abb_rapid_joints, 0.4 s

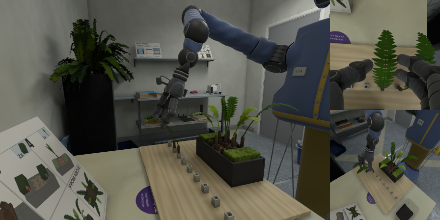R joints 120 21 -124 108 -62 -4 -96, 832 -82 969, 40 -7 -91, -2 -100 7, 41, tips 0 -33 176, 15 31 178, -15 30 178. Torso joints 630. Base. Camera 992 533 1132, -27 -94 -19, -96 28 -2
MoveAbsJ [120.4,21.3,-124.4,108.4,-61.8,-4.2,-95.9], vmax, fine, tool0;
g_MoveTo 41.2;
Set_thumb [0.0,-33.4,176.2];
Set_index [15.2,30.6,177.9];
Set_middle [-15.2,30.1,178.0];
Set_torso [630.0];
Set_base [0.0,0.0,0.0];

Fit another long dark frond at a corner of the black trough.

MoveAbsJ [121.0,22.7,-124.0,109.5,-61.4,-4.5,-95.8], vmax, fine, tool0;
g_MoveTo 26.2;
Set_thumb [0.0,-25.7,174.4];
Set_index [15.2,24.6,176.9];
Set_middle [-15.2,24.1,177.0];
